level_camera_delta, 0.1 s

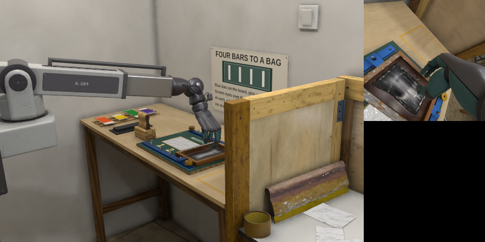R 87 568 1540, -12 98 15, 65 19 -74, 29, tips 15 26 122, 24 69 123, 6 69 123, -9 32 78, -18 32 70. Base. Camera 645, -1 29 96, 100 4 0

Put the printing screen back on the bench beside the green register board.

R523520475499513499501t500500500i500500500m500500500r500500500l500500500 B500500500
